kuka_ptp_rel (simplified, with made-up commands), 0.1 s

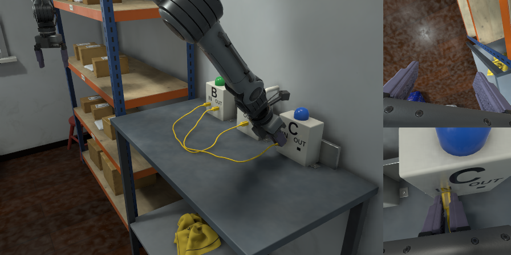R joints 16 53 -55 67 -4 -21 -97, 500 -514 862, 59 -17 -79, -28 -96 0, 14. L joints -12 80 -20 118 -65 -23 -26, 269 431 1012, 0 0 -100, 65 -76 0, 94. Torso joints 646. Base. Camera -360 -939 1337, 67 62 -42, 67 -74 -3

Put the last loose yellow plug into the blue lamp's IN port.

R: PTP_REL {A1 0.20, A2 -0.15, A3 0.01, A4 -0.23, A5 -0.12, A6 0.04, A7 -0.06}
R: GRIP(39.9)
L: PTP_REL {A1 0.05, A2 -0.03, A3 0.01, A4 -0.03, A5 -0.05, A6 0.00, A7 -0.01}
SET_base({forward -0.3, left 0.1, turn_left -0.04})
